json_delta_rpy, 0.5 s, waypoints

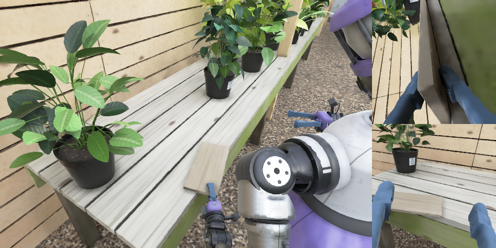R 388 -85 244, 41 91 -7, 89 -42 -19, 100. L 308 271 8, 98 -18 0, 0 0 -100, 15. Camera -227 489 720, 80 -18 -57, -21 -98 0

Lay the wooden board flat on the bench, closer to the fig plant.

{"left": {"position": {"x": 0.0, "y": 3.3, "z": 45.3}, "rotation": {"roll": -0.8, "pitch": -6.0, "yaw": -0.2}, "grip": 0.00}}
